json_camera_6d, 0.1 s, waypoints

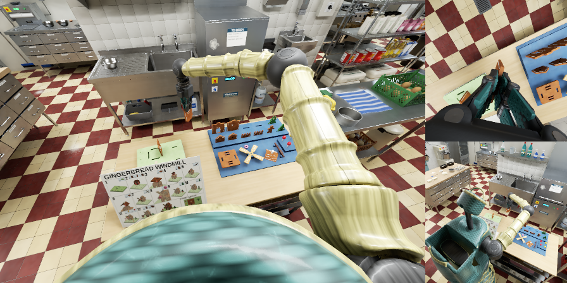R -152 -209 914, 0 64 77, 88 37 -30, 6. Base. Head -5 50. Camera 1674, 0 -64 -77
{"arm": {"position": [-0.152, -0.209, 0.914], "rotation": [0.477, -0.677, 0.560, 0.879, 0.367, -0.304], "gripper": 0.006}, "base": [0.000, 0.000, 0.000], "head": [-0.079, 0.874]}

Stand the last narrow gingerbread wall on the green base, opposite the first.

{"arm": {"position": [-0.241, -0.177, 0.882], "rotation": [0.278, -0.739, 0.613, 0.961, 0.214, -0.177], "gripper": 0.000}, "base": [0.000, 0.000, 0.001], "head": [-0.070, 0.871]}
